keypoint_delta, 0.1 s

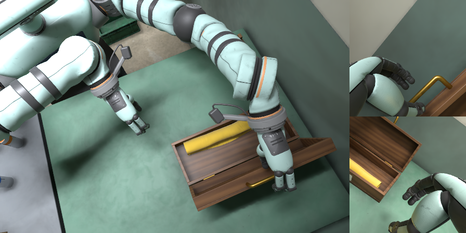R -140 567 198, 24 97 4, 37 -5 -93, 41, tips 12 13 105, 18 66 105, 4 66 105. L 146 501 46, 14 94 -31, -36 34 87, 33, tips 13 -17 104, 20 -62 105, 5 -62 105. Base. Camera 700, -9 94 33, 100 10 0

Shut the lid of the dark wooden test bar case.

R500500500499501504502500495t500500500i500500500m500501500 L503517494502497493497502505t500496500i500505500m500504500 B500500500
